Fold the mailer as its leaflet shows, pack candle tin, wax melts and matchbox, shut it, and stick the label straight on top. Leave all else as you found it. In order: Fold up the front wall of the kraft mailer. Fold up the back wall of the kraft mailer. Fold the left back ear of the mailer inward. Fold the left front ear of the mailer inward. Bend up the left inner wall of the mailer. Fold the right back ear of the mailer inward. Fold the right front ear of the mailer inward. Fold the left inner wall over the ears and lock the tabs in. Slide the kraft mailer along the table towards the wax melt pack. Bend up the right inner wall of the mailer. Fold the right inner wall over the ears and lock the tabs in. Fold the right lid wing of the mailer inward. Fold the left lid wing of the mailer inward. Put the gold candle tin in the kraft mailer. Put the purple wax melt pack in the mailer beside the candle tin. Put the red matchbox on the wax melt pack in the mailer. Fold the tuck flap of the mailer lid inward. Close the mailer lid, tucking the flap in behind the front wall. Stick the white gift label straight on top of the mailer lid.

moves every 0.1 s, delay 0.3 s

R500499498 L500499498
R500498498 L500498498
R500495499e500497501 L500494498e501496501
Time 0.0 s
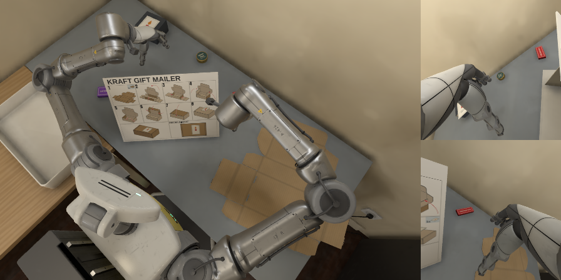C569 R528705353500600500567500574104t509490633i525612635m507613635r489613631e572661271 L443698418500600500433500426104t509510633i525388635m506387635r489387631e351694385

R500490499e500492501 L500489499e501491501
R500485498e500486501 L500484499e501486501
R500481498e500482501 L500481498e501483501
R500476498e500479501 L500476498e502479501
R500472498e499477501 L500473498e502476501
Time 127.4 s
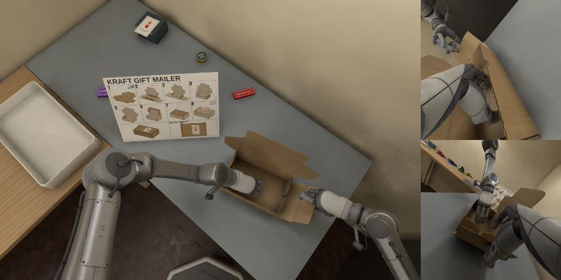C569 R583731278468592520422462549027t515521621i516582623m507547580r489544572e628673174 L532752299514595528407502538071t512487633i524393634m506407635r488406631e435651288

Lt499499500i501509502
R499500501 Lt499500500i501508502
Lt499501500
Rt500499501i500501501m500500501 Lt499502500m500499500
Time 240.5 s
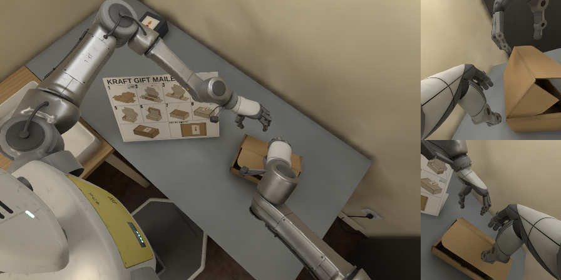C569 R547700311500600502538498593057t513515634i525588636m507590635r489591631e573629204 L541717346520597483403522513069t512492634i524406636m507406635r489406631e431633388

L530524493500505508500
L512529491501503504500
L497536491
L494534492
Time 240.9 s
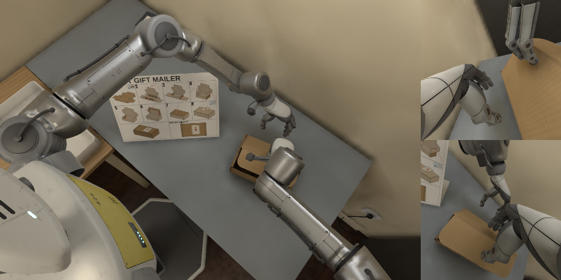C569 R549706311494599487542514590060t512513634i525589636m507590635r489590631e573624214 L562724346496598479403502526069t512492634i524406636m507406635r489406631e464627371

L495522495
L498508498
hold
hold
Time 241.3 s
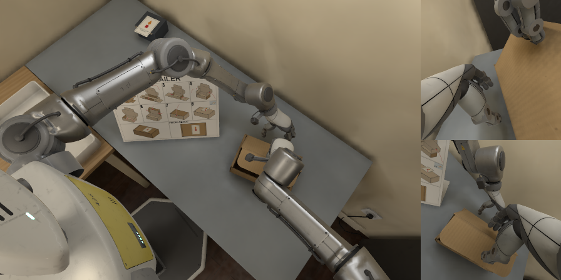C569 R549705311494599487542514590061t512512634i525589636m507590635r489590631e573624214 L562738342494598480404499527069t512492634i524406636m507406635r489406631e470638364

hold
hold
R498499500 L497498501
R498499500
L497498501
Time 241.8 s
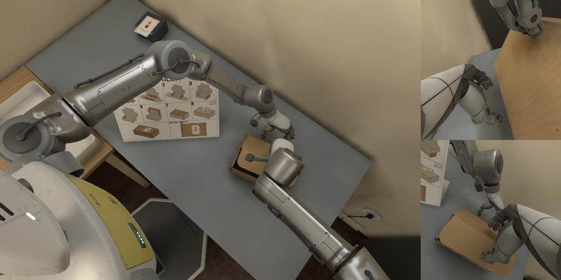C569 R549705310494599487542514590061t512512634i525589636m507590635r489590631e573624214 L562739342494598480404500527069t512492634i524406636m507406635r489406631e470640363

R498499500
Re500498503 L498499500
hold
R499502500t500501500i500499500m500499500r500499500 L497500498
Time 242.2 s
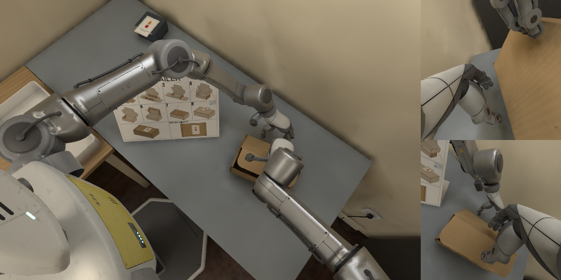C569 R549705311494599487542514590061t512512634i525589636m507590635r489590631e573624214 L562738342494598480404500527069t512492634i524406636m507406635r489406631e469640364

R498508500501500500500 L496502495
R498513500502500499500r500499500 L495503492
R498514499502500499500m500499500 L494504491
R497513498504500498500t500502500i500497500m500497500r500497500 L494503493
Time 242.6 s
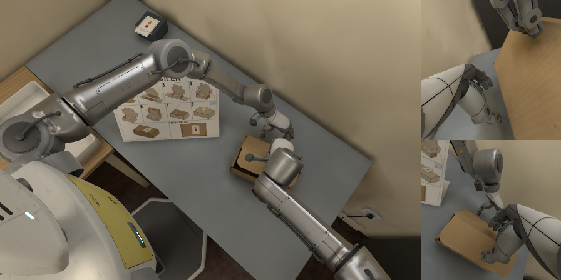C569 R549706311494599487542514590061t512512634i525589636m507590635r489590631e573624215 L562738342494598480404500527069t512492634i524406636m507406635r489406631e469640364

R497511497508500496500t500506500m500498500
R497511495512500494500t500501500i500499500r500499500
R497510494514500494500t500501500i500499500r500497500
R497511494514500494500t500507500i500496500m500498500r500494500e495533477
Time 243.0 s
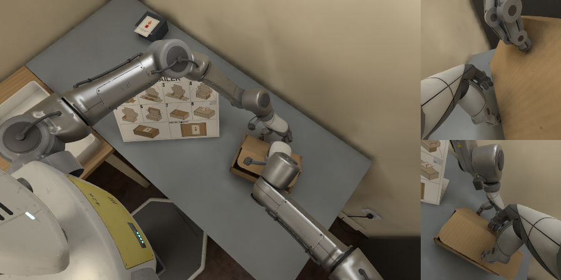C569 R549711311495599489542512590059t512513634i525589636m507589635r489589631e573630214 L560740339494598480404500527069t512492634i524406636m507406635r489406631e469640364

R497511495514500493500t500507500e494532478
R497511496514500493500t500508500i500496500m500497500r500496500
R497511496514500494500t500507499i500496499m500497499r500497500
R497511496513500494500t500507499i500496499m500497499r500497500
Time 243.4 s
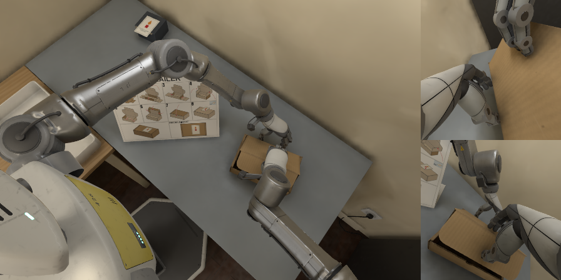C569 R548715310503600506542493590056t513514634i525586636m507587635r489586631e572643204 L560740339494598480404500527069t512492634i524406636m507406635r489406631e469640364

R498510496512500494500t500507499i500496500m500497500r500497500
R498510497511500495500t500506499
R498510498511500495500t500506499i500497500m500498500r500499500
R498510498511500495500t500507499i500497500m500498500r500499500
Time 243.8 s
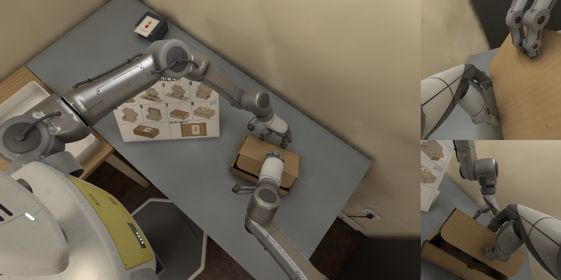C569 R548719309511596525541472587047t513519634i525582635m507584635r489580631e568656195 L560740339494598480404500527069t512492634i524406636m507406635r489406631e469641364

R498511497510500495500t500507500m500498500e486524488
R497512497510500495500t499507500m500498500e486523489
R497512497510500495500t499507499i500497499m500498500r500499500
R498512497509500496500t499507499i500496500m500497500
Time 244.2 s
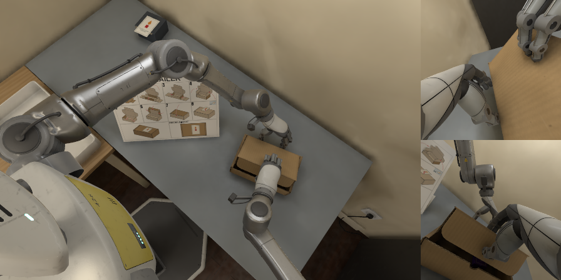C569 R547723308519589542537454581042t514521634i525579635m506581635r489578631e562667188 L560740339494598480404500527069t512492634i524406636m507406635r489406631e469641364

R498510497508500496500t499507499
R498508498505500497500t499507499r500499500
Rt499507499
R499501501501500500500t499506499
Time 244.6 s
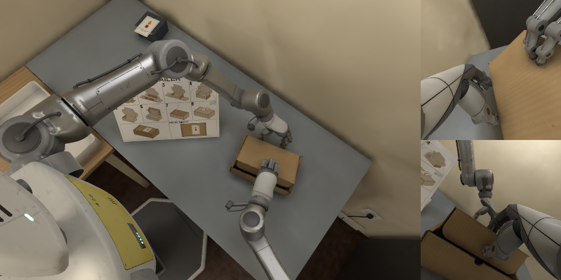C569 R547727307524582552534443574040t514523634i525578635m506579635r489577631e556676183 L560740339494598480404500527069t512492634i524406636m507406635r489406631e469641364

Rt498504499i500498499
Rt498503500i500499500m500499500
Rt498502500m500500499 Lt500501500
R499499500498500501500t499501500i500499500m500500499
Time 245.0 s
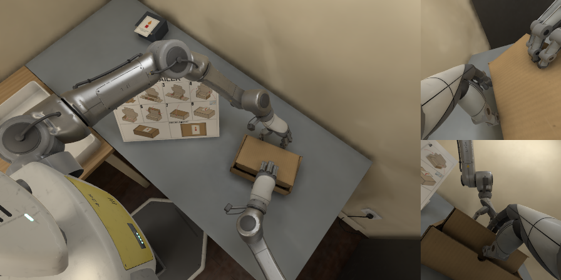C569 R547729306527578557533437570038t514523634i525577636m507578635r489576631e554679181 L560740339494598480404500527069t512492634i524406636m507406635r489406631e469641364

R500499498494499502500t500501500i500500499m500500501
R500499497490499504500t500501500i500501500m500500501
R499499497487499506500t500500499m500501500r500501500
R498500496486500506500e517476514
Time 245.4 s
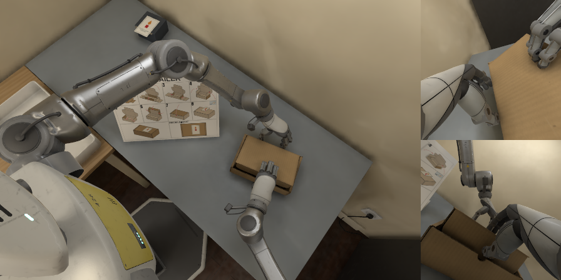C569 R546729306525579556533438571040t514522634i525578635m507578634r489576631e554679181 L560740339494598480404500527069t512492634i524406636m507406635r489406631e469641364

R496504495486500506500r500502500
R496507494488500505500t499497500i500502500m500502500r500504500
R496509494491500504500t499494500i500507499m500506500r500509500 Lt500499500
R497511495495500502500t499492500i499511499m500509500r500510500
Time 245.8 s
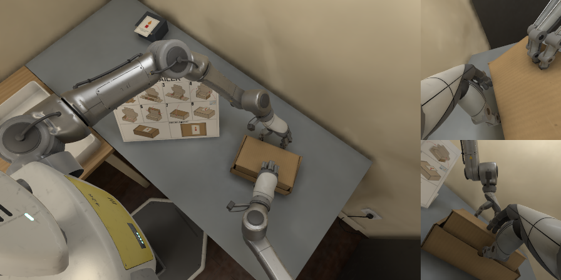C569 R546730304519589541537455581042t514522634i525580636m507581635r489577631e559671184 L560740339494598480404500527070t512492634i524406636m507406635r489406631e469641364

R497513497498500501500m500508500r500508500
R498513498i500503500m500506500
R498510500
R499506500
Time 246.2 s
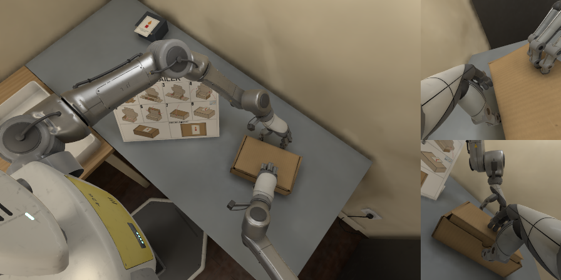C569 R545734301514594532538465586057t513515634i525588635m507588635r489587631e562667187 L560740339494598480404500527069t512492634i524406636m507406635r489406631e469640364

R499504500i500499500
Rm500499501
Rm499498501
hold
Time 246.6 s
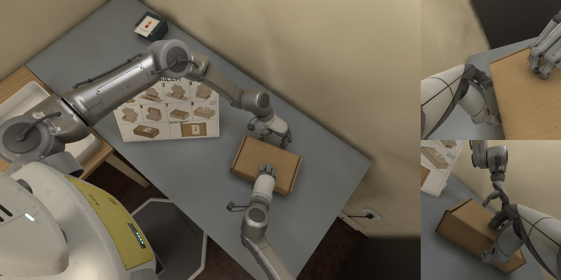C569 R545738301514594532538465586061t513514634i525590635m507593635r489589631e560670186 L560740339494598480404500527069t512492634i524406636m507406635r489406631e469641364

Rm499497500
hold
R499492500499500500500m500496500 L500493503
R499476498e509481502 L502482508500499500500
R506464499500495500500t501503500i500496500r500497500e514466497 L503468511500498500500
R519462502500486500500t501505501i500495501m500496500r500495500 L501458510
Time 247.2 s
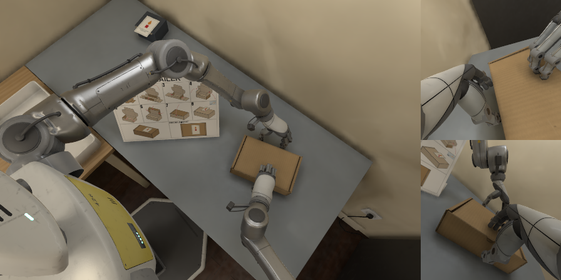C569 R545738301514594532538465586061t513513634i525589635m506592635r489589631e560671186 L560740339494598480404500527069t512492634i524406636m507406635r489406631e469641364

R533468506500477500500i500495501m500495500r500495500 L495453513500497499500t501497500i501502500m500504500r500503500
R543474509500471500500t501504500i500495500m500495500r500495500 L488452523501494497500t501493500i501506500m500507500r500507500
R548478510500468500500t501504500i500494500m500495500r500495500 L479455534501491496500t502491500i500509500m500510500r500510500
R550478511500468500500t501504500i500494500m500495500r500495500 L473459542501489495500t502489500i500510500m500510500r500511500
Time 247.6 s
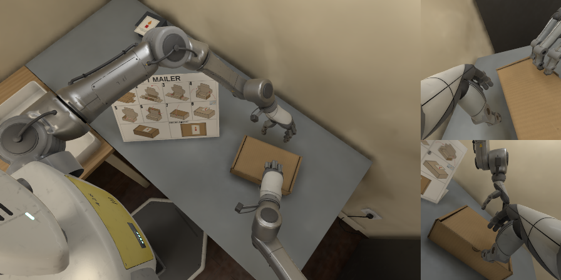C569 R550725301510594533527466590053t513517634i525585636m506586635r489586631e565659184 L561727343495598480403500525069t512492634i524406636m507406635r489406631e468631366

R550479512500468500500t501504500i500495500m500495500r500495500 L470462547501488495500t502490500i500510500m500511500r500511500
R550479512500468501500t501504500i500494500m500495500r500495500 L470463548502488495500t502491500i500511500m500511500r500511500
R548480511500468501500t501504500i500494500m500495500r500495500 L471465545502488495500t501491500i500506500m500505500r500505500
R547481510500470500500t501504500i500494500m500495500r500495500 L472465543502488495500t500498500i500506500m500505500r500505500
